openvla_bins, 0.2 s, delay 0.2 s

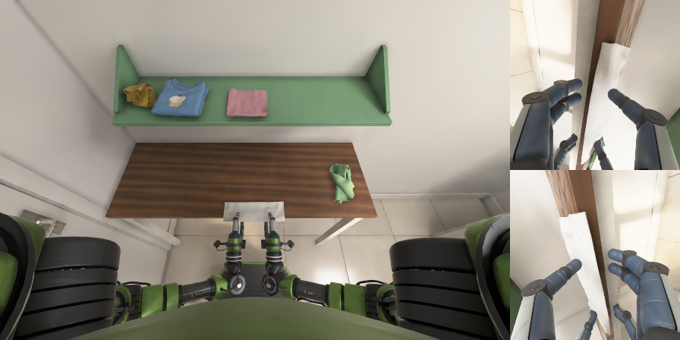R 64 218 830, -5 -58 81, -7 81 58, 37, tips 0 -28 145, 12 27 146, -12 27 147. L -71 219 831, 6 -58 81, -7 -81 -58, 37, tips 0 27 145, 12 -27 147, -12 -27 147. Base. Camera 1616, 0 -52 -85

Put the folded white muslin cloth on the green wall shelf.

128 127 128 129 128 128 76 128 128 128 128 128 128 128 128 128 128 127 128 129 128 128 75 128 128 128 128 128 128 128 128 128 128 128 128
